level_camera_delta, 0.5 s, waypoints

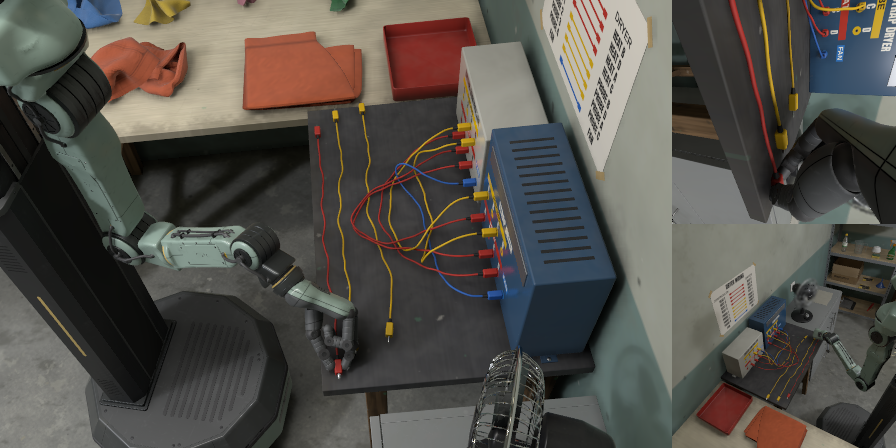R -87 1204 578, 6 64 -77, 100 0 8, 0, tips 20 45 148, 22 72 151, 8 52 83, -13 49 73. Base. Camera 1222, -6 80 60, 100 7 0

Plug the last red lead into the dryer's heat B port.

R502452503500495501500t501506498i501488497m500501494r500502495 B500500500
